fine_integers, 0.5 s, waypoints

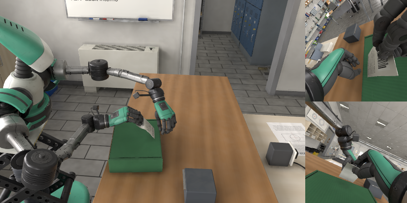R 564 -83 973, 82 20 -54, 56 -7 82, 0, tips 16 41 123, 21 54 125, 4 55 125, -12 50 121, -27 52 109. L 670 -76 905, 1 0 -100, -45 89 -1, 12, tips 15 -33 124, 21 -60 125, 4 -60 125, -12 -61 121, -28 -63 109. Base. Camera 561 -1020 1597, 6 87 -49, 100 -6 1
56364,-8319,97307,16585,17109,10967,0,1581,4113,12346,2118,5427,12485,390,5454,12530,-1220,5030,12147,-2743,5165,10946,66987,-7615,90459,-7235,30480,-94,1239,1502,-3304,12421,2109,-6042,12530,429,-6044,12512,-1202,-6148,12133,-2773,-6340,10888,0,0,0

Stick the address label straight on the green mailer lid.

56792,-7983,97439,16676,17218,10803,52,1582,4418,12254,2098,5302,12392,395,5354,12494,-1219,5099,12143,-2743,5159,10946,66834,-5193,92123,-7230,30478,-99,1275,1522,-3244,12445,2107,-6061,12535,430,-6063,12520,-1204,-6141,12135,-2767,-6335,10890,2,1,0
